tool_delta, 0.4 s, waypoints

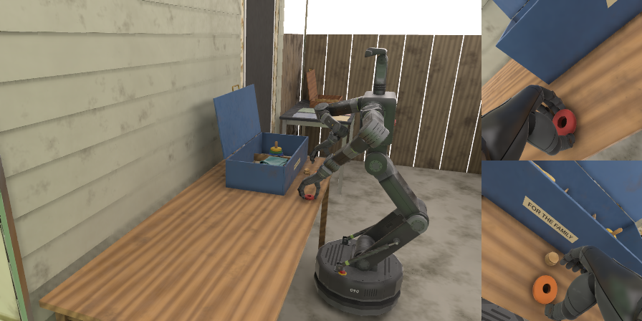R 481 712 2133, 4 100 -1, -94 4 35, 76, tips 15 1 124, 21 92 125, 4 93 125, -13 93 121, -27 91 108. L 359 776 1779, 0 100 0, 94 0 -35, 45, tips 15 -17 124, 21 -77 125, 4 -78 125, -13 -71 121, -28 -74 109. Base. Camera 1572, 0 31 95, 100 -1 0

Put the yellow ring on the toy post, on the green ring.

R500498527499500500499t500500500i500500500m500500500r500500500l499503498 L501500500500500500486t501487498i499508499m500504499r500500500l500500500 B499500500
